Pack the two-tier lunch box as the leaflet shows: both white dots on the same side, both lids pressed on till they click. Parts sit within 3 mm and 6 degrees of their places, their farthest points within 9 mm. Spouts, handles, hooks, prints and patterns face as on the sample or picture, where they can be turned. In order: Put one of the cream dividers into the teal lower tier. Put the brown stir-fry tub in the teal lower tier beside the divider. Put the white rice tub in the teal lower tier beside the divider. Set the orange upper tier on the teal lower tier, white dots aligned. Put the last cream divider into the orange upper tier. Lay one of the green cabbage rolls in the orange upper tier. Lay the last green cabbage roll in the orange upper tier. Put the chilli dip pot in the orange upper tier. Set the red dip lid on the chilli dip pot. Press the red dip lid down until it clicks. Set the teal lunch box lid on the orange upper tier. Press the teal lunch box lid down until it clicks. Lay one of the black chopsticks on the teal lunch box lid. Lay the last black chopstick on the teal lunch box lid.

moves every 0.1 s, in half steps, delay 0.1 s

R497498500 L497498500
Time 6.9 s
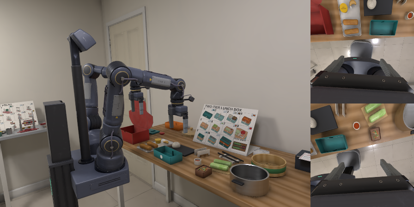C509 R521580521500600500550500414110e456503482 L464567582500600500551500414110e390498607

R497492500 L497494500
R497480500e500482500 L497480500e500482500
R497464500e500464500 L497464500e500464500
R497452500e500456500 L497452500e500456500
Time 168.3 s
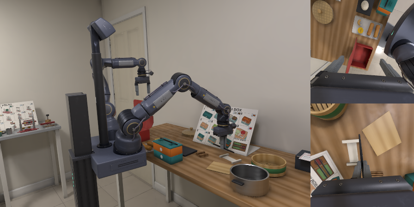C509 R587619554500600500410500456006e526516532 L470546652500600500436500423110e394487633

R399456515500496500500
R400456516498496501500e438442480
R400456516498494501500
R397456516501494502500
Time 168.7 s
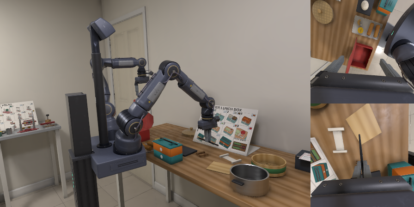C509 R566609557501600500412501452006e512501529 L470546652500600500436500423110e394487633

R397456516501494502500
R397460516498496501500
R397470516498496501500
R393480517500494500500
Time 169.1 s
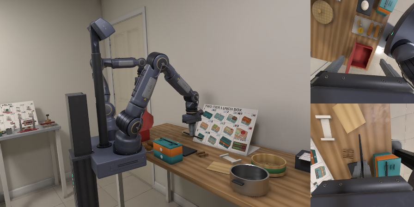C509 R543600561501600500414501449006e497491523 L470546652500600500436500423110e394487633

R392494515500494500500
R393506517500494503500
R404516515
R413522513501496502500
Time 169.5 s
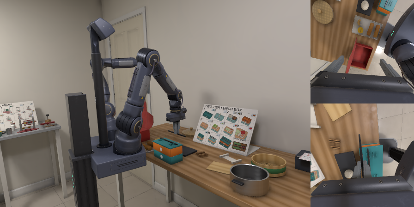C509 R520598565501600500417500445006e487486518 L470546652500600500436500423110e394487633

R439518508500496500500
R460514504
R478508502
hold
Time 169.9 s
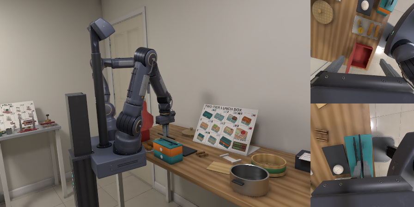C509 R506603567500600499418500443006e484485520 L470546652500600500436500423110e395487633

hold
hold
R499512498
R499526498
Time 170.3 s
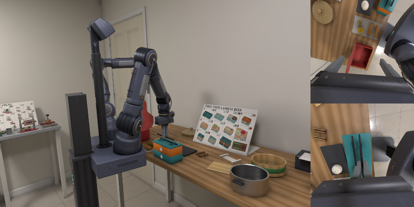C509 R505603567500600500418500443006e484485520 L470546652500600500436500423110e395487633

R499532498
R499528498
R499522498
R499516498
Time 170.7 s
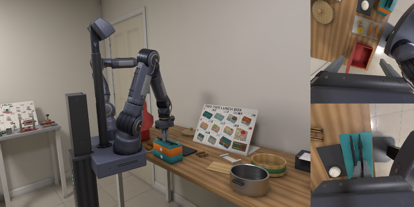C509 R505610567500600499418500443006e487487526 L470546652500600500436500423110e394487633

R499508498
hold
R499500498
hold
R499498498503500500509
R499498498
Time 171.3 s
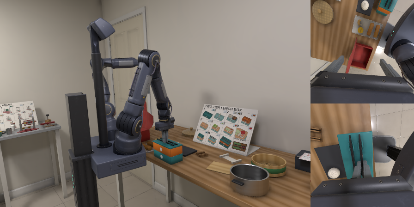C509 R505612567500600500418500443006e488487528 L470546652500600500436500423110e394487633

R499500498500500500500
R499500498
R499498498
hold
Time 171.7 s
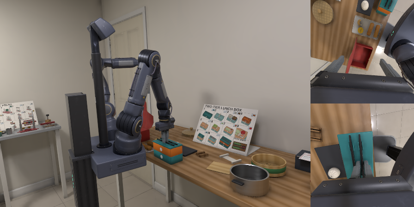C509 R505612567500600500418500443016e489487528 L470546652500600500436500423110e394487633

R499496498
R499488498
R499476498
R499456498
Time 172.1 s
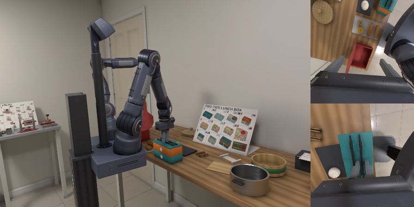C509 R506611567500600500418500443015e488487527 L470546652500600500436500423110e394487633

R499440498500500500540
R499426498500500500540
R499418498500500500540
R499420498500500500540
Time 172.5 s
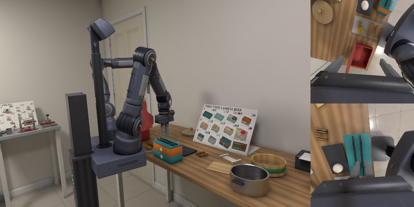C509 R505601567500600500418500443015e482485516 L470546652500600500436500423110e394487633

R497432497500500500540
R499450498500500500540
R497468500498500501540
R497484500500500500540
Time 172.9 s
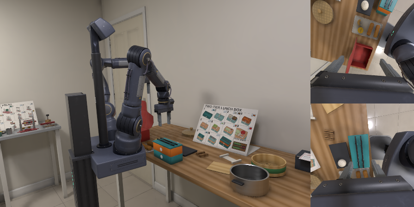C509 R505584567500600501418501443055e477485506 L470546652500600500436500423110e395487633

R499496498500500500540
hold
hold
hold
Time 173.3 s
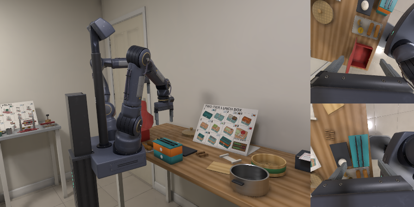C509 R505582567500600500418500443095e477485505 L470546652500600500436500423110e395487633

hold
hold
hold
hold
